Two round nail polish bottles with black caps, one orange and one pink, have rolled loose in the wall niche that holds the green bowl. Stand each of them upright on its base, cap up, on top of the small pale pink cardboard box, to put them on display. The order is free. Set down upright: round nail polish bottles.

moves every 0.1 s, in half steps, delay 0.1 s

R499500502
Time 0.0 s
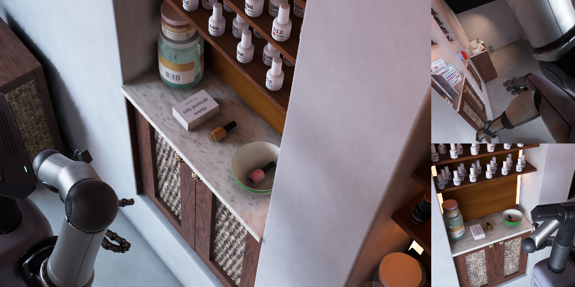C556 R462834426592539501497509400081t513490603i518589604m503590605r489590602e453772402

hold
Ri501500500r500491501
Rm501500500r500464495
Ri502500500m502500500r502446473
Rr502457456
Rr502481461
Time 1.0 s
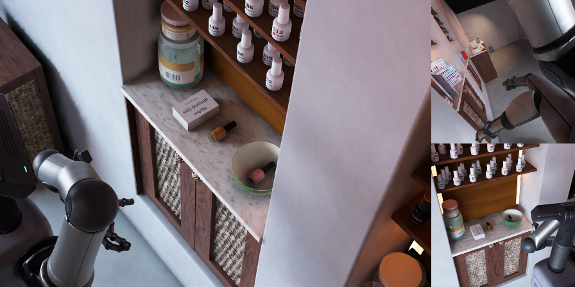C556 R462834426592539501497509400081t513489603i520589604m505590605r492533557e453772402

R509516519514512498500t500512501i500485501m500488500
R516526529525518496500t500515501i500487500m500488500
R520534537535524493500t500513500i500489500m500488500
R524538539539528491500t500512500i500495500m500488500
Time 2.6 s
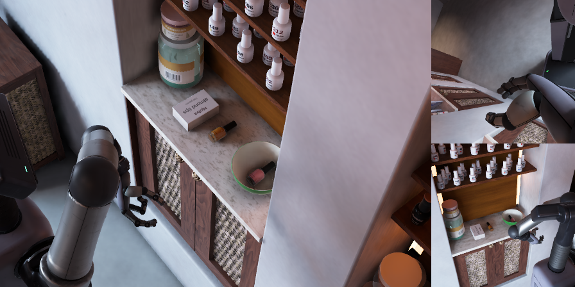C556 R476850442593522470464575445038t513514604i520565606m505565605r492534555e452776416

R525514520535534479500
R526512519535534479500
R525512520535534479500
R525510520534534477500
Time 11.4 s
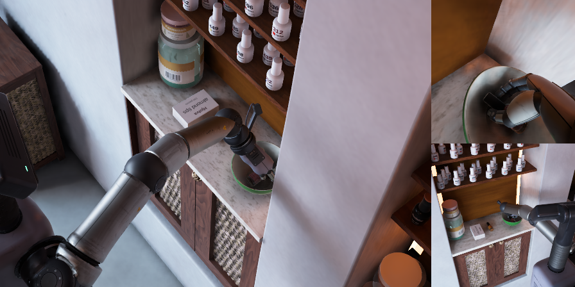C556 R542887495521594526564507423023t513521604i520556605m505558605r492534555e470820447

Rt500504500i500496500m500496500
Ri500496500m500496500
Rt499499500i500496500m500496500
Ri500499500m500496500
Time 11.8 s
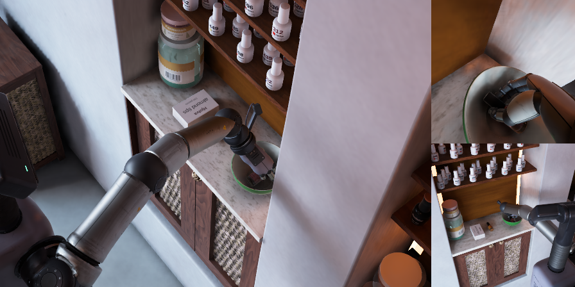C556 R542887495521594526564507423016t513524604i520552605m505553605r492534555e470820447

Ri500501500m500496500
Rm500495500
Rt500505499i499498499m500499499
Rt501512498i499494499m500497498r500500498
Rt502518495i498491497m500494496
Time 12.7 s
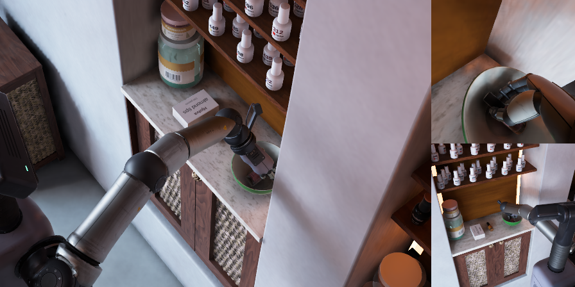C556 R542886495520594527564509424013t513525604i520550605m506550605r492534552e470818446

R493432517527478517500r500500498
R494434533534472515500
R493438544537470510500t502517495r500501498
R490444552540470506500
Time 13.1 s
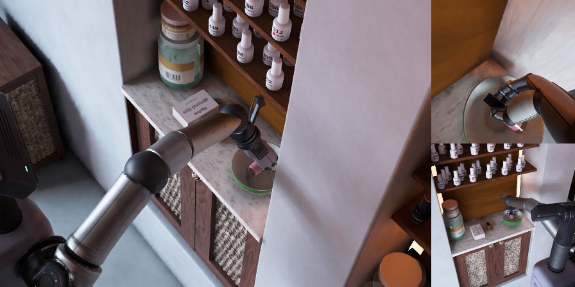C556 R541876497508591540571523433013t512524604i520549605m505550605r492534550e472808440

R487450555541470505500
R485456558542470503500m500492497r500501498e525482459
R482462559543470502500
R478466561544472500500
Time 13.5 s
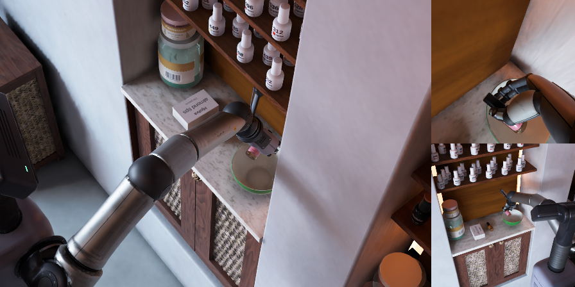C556 R539868506497580560579538452013t512524604i520549605m505550605r491535548e475804434

R474472563546474498500
R469480564545476496500
R466486564546476494500
R463490562546478491500
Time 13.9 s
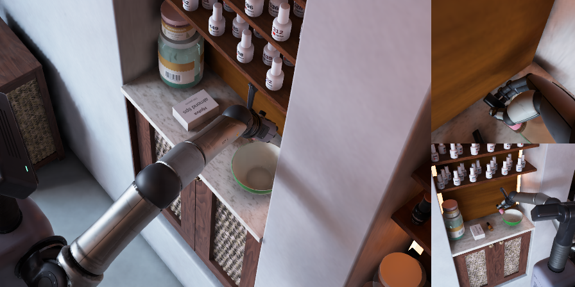C556 R535863516487564576585546475013t512524604i520549605m505550605r491536547e478803430

R458494561546480491500
R454496560547482490500
R448500559547484490500
R445502556548486488500
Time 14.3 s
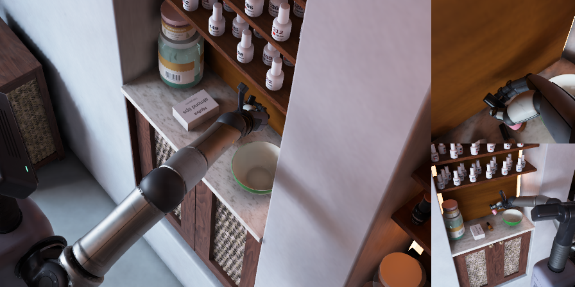C556 R529861527480544588589546497013t512524604i520549605m505550605r491536547e480805429

R441504554548488485500
R437506550549490483500
R432506547548492481500
R430506543548496481500e466530554
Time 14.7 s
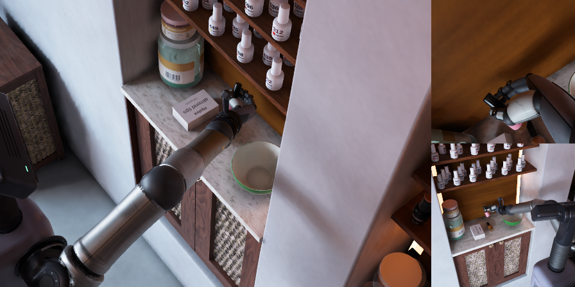C556 R521861536476522595592537515013t512524604i520549605m505550605r491536547e480809433

R429506537547502480500
R429508533544506480500
R434508526541510480500
R442512519537512482500
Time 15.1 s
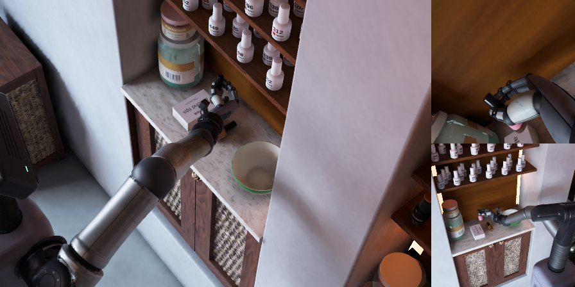C556 R510862543476500597595522523013t512524604i520549605m505550605r491536547e474814441

R452514512532514483500e490552527
R465516507526516484500e499554519
R479522502521516488500e505556514
R488528499515516489500t503517494r500501500e509558509
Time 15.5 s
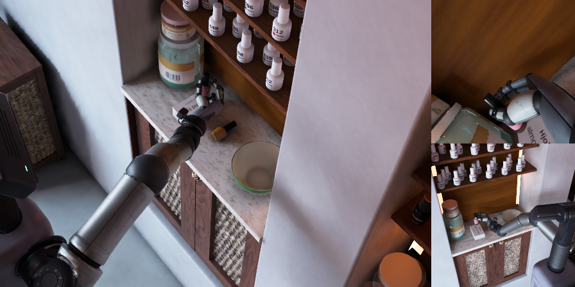C556 R502864545482484597598509520013t512524604i520549605m505550605r491536547e471821447

R494528498510512493500e510550503
R497520498
hold
hold
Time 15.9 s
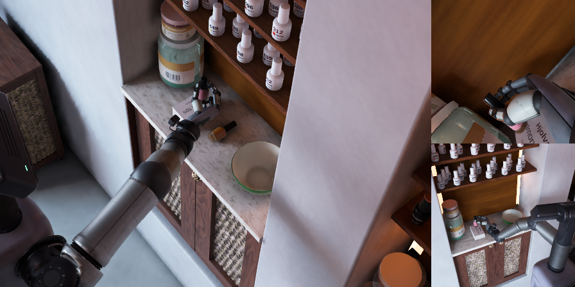C556 R501868545488478597599503513012t513525604i520550605m505550605r491536547e473829448

hold
hold
R497500500
R497504500
R496510502
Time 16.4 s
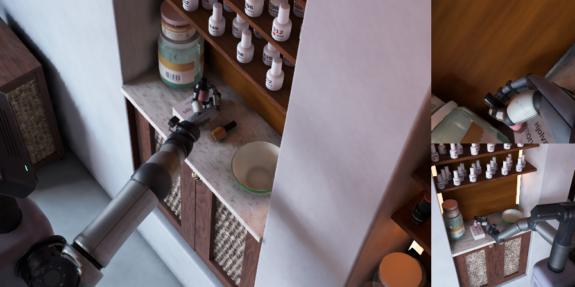C556 R501868545489477597599503512012t513525604i520550605m505550605r491537547e473830448

R496512505
R498512503
R496512502
R498512499
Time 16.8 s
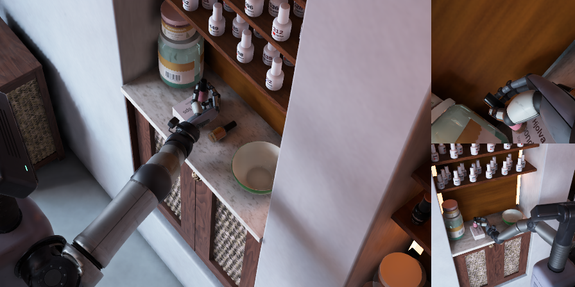C556 R501871546488477597599503513012t513525604i520550605m505550605r491537547e472832448

R498510499
R498510499
R498510499
R498498499
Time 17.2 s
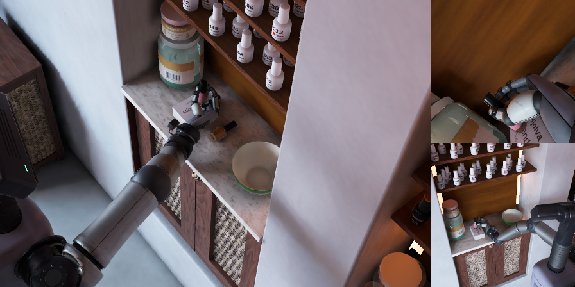C556 R501872546488477597599503513013t513525604i520550605m505550605r491537547e472834449

hold
Rt501516495i498491497
hold
hold
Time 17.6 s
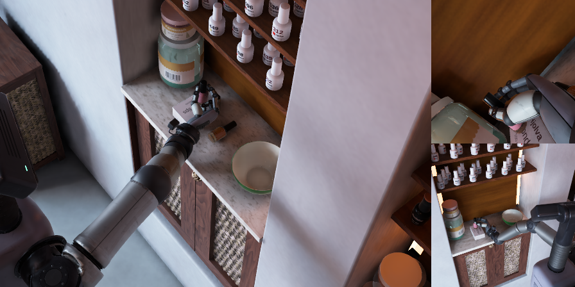C556 R501872546488477597599503513013t513524604i520550605m505550605r491537547e472834449

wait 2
Rt501508498i499496498m500497498
Rt500499500i500501500m500501500
R498498499500498500500t500499500i500502500m500502500
Rt500498500i500503500m500503500
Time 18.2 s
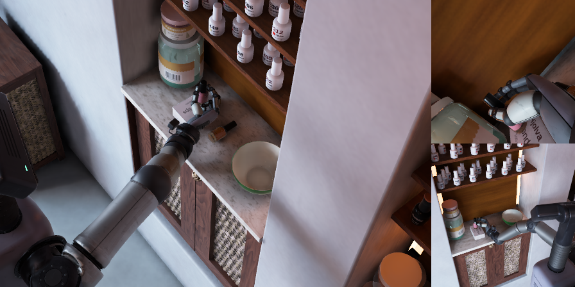C556 R501872546489477597599503513014t513523604i520550605m505550605r491537547e472834449

Rt500497500i500504500m500504500
R500498497500498500500t500492500i500510500m500510500r500499502
R501496481492494501500t500490500i500512500m500512500r500498505
R504494464483488503500t500493500r500498506
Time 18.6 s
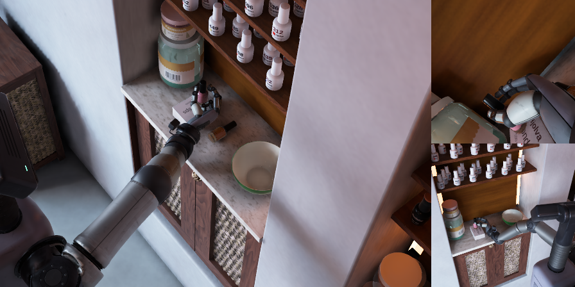C556 R501872546488477597599503514024t513519605i520556605m505556605r491536547e473834448

R511488454475480504500t500498500r500499505
R518486454470474508500r500499504
R525486462466472513500
R532488469462472515500
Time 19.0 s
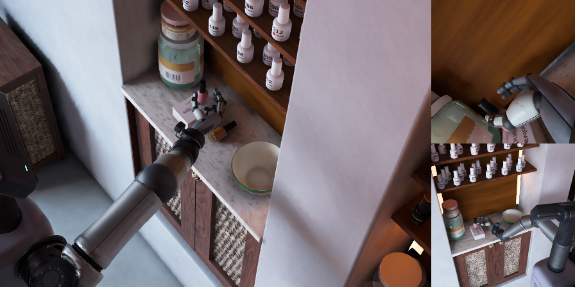C556 R502871540480488597597507522039t513513605i520565605m505565605r492534554e477824444

R536488474459474515500
R541488478457478516500
R540490479455484514500
R538490481452490512500
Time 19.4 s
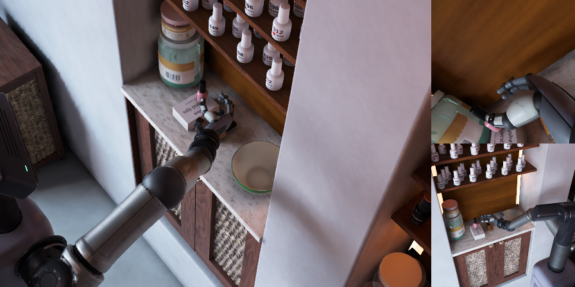C556 R507870536466505594592521533039t513514605i520565605m505565605r492534555e481816436

R534490480451496509500
R531492481449502505500
R527492480449508503500
R522494479450512501500
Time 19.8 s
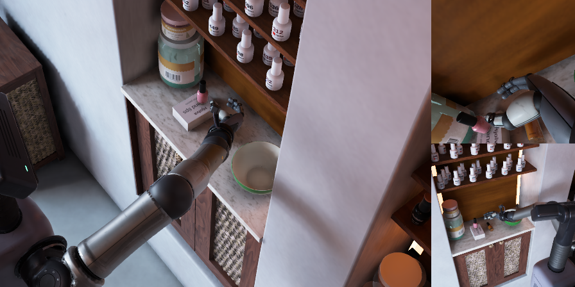C556 R513870533461527588589535529039t513514605i520565605m505565605r492534555e485812429

R515494479451514499500
R509496477451518499500e485478507
R502496477452520498500
R499500474452522495500
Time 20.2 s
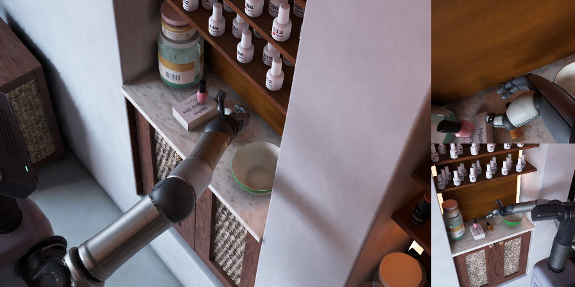C556 R517870529467550580590541512039t513514605i520565605m505565605r492534555e485810427

R494502474454524492500
R492502474455526490500
R487504473459528488500
R484506474462528488500
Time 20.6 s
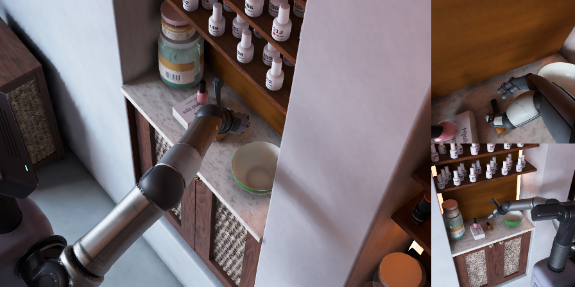C556 R517871525478570569592539490039t513514605i520565605m505565605r492534555e479805431

R483506473466528485500
R482508474469526485500
R482506477473524486500
R482508477475522487500
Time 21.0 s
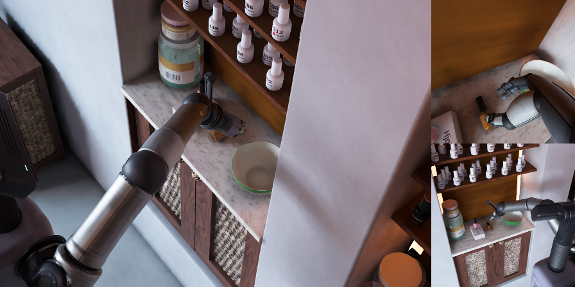C556 R515872520493583556591528469039t513514605i520565605m505565605r492534555e470802438

R485506479479518488500
R486506482484516488500
hold
hold
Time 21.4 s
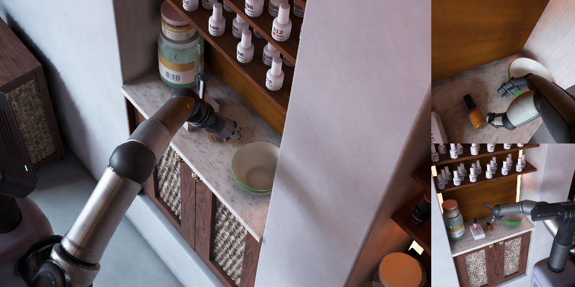C556 R514874516505589545588517456039t513514605i520565605m505565605r492534555e464802442

hold
hold
R506512522497500500500
R515526548497498500500
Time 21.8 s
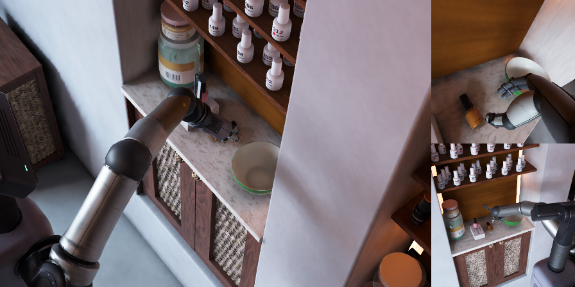C556 R513874516508590543588515454039t513514605i520565605m505565605r492534555e463802443

R520542564
R522552565498496499500
R515556551
R508556533
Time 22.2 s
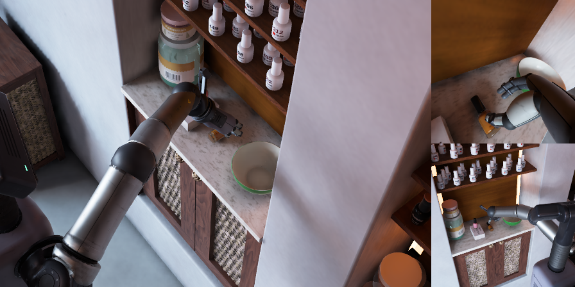C556 R516880524507590542588515455039t513514605i520565605m505565605r492534555e465814449

R503550520
R499542512
R500528507
hold
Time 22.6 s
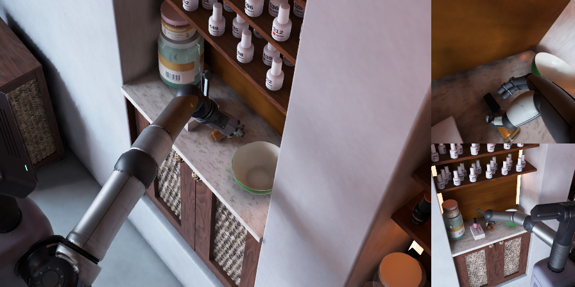C556 R517888528507591542588514455039t513514605i520565605m505565605r492534555e464826453

hold
hold
hold
Rt500505500i500496500m500496500
Ri500495500m500495500
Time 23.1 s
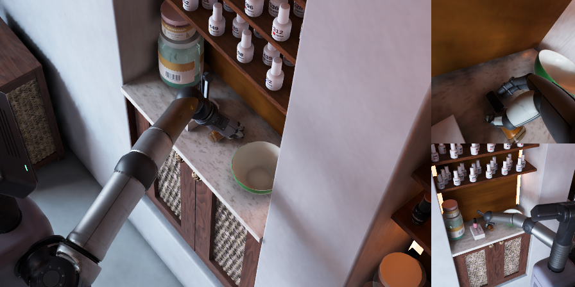C556 R517890529507590542588514455039t513514605i520565605m505565605r492534555e464829453

Rt500505500m500495500
Rt500505500i500495500m500495500
Rt500504500i500496500m500495500
Rt500504500i500495500m500495500
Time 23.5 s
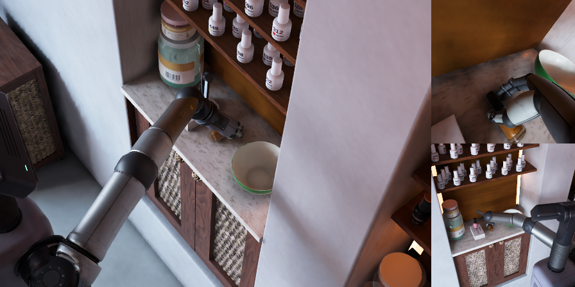C556 R517890529507590542588514455027t513519605i520559605m505559605r492534555e464829453

Rt500504500i500495500m500495500
Rt500505500i499495500m500495500
Rt499500500i499500500m500495500
Rm500495500
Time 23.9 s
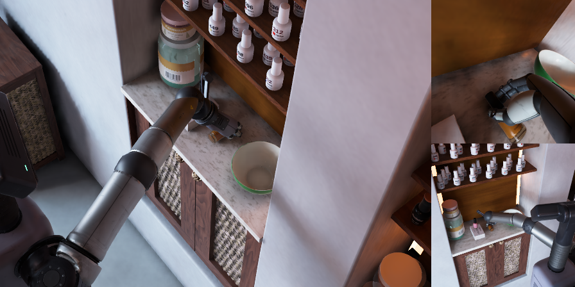C556 R517890529507590542588514455019t513523605i520555606m505553605r492534555e464829453

Rm500495500
Rt500504499i500499499m500499499
Rt501511497i500495499m500498498r500500499
Rt502517495i499493498m499495497r500500498
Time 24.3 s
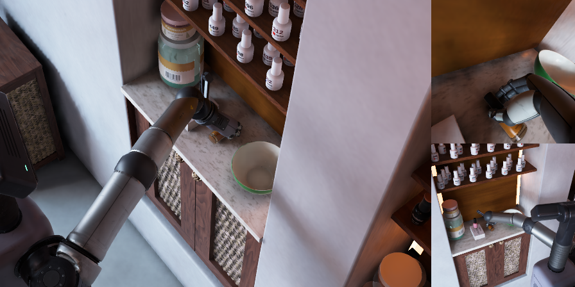C556 R517890529507590542588514455018t512522605i520555605m506549606r492534555e464829453

R498496499t502519494i499492498m499492496r500500497
R499482494504496505500t501516495i499492498m499491496
R500468490507490510500r500500498
R502456487514482515500r500500498e538430458
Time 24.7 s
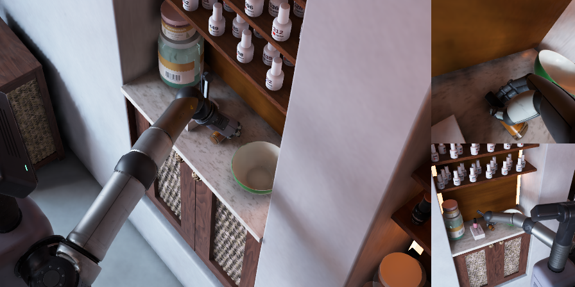C556 R517890529507590542588514456013t513526604i520553605m505550605r492534553e464828453

R502452487519476518500r500500498
R501454491525472520500
R502456497530468519500r500500498
R503462500534468517500
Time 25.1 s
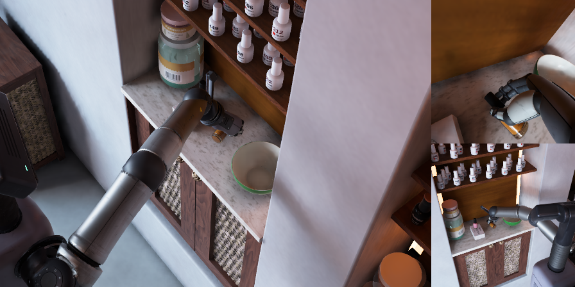C556 R518883527493586550591526467013t512526604i520553605m505550605r492534550e471817446

R502466501537468514500
R500470503539470511500t503515495r500501498
R498472503541472508500
R496474505543474506500
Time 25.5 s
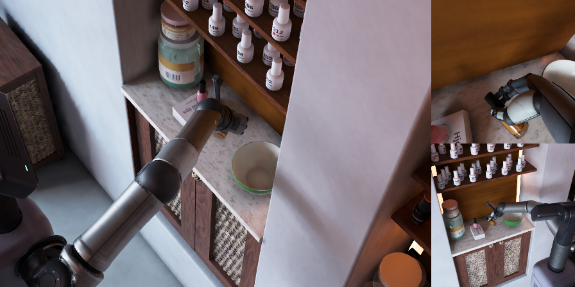C556 R518878528476574563592538490013t512526604i520553605m505550605r492534549e479812437

R495476504545476503500
R492478504546478501500r500501499
R488480503547480500500
R485482504548482498500
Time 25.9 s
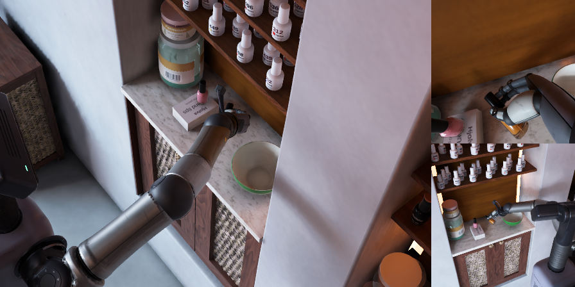C556 R517874529465557575591540512013t512526604i520553605m505550605r492535547e485813428

R479484505547484497500
R476486505548488495500
R472486505549490493500e493496510
R469486505550494492500
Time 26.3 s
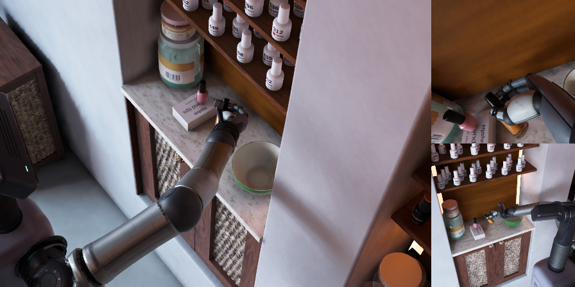C556 R514871530459537583590533530013t512526604i520553605m505550605r492535547e489815424

R466486505550498492500
R464488506550504489500
R461490506548510488500
R458490507546516484500
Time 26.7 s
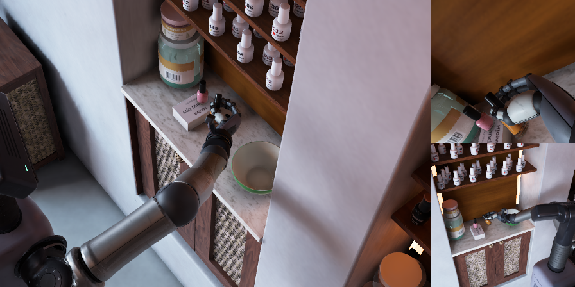C556 R510868532458515589590520539013t512526604i520553605m505550605r492535547e487815427

R455490507543520484500
R453492508540526482500
R453492508537530482500
R451492509534534483500
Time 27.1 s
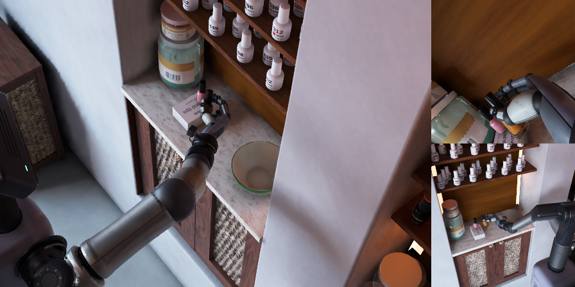C556 R503866533467496594594503533013t512526604i520553605m505550605r492535547e485819432

R453492510531538485500
R453492510528540485500t503515496i499492497r500501500
R457494511523542485500
R461496509521542485500
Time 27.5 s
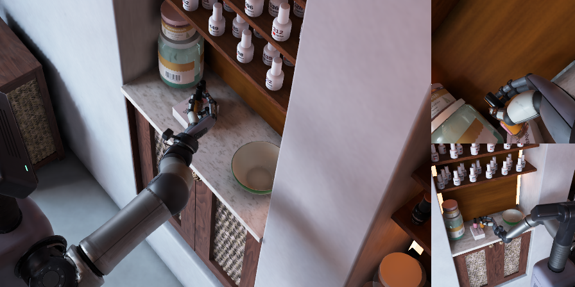C556 R497865535485481597599490514013t512526604i520553605m505550605r492536546e481825439

R466496510518540488500
R470498508514538491500
R475502507513536492500
R482506504510534493500
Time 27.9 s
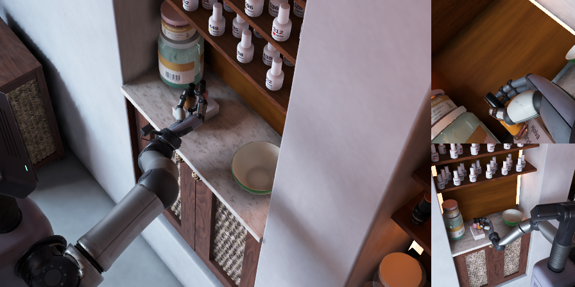C556 R492864536505471596598483490013t512525605i520552605m505549605r492536547e476833446

R488512503509530494500
R492520501506524495500
R494526501505520496500
R497520500
